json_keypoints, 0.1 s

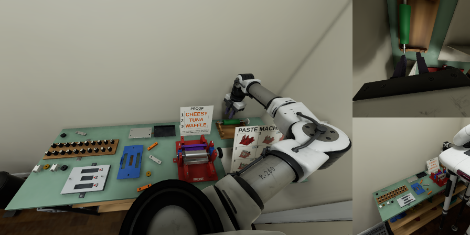R 725 -365 146, 0 0 -100, -96 -30 0, 27. Base. Camera 249 -6 657, 68 -5 -73, -8 -100 0
{"arm": {"points": [725.2, -364.8, 265.7, 747.3, -358.2, 145.6, 702.8, -371.9, 145.7]}, "base": [0.0, 0.0, 0.000]}

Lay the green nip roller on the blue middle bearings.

{"arm": {"points": [739.9, -406.6, 244.4, 764.1, -406.3, 124.6, 717.5, -408.8, 124.3]}, "base": [0.1, 0.0, 0.000]}
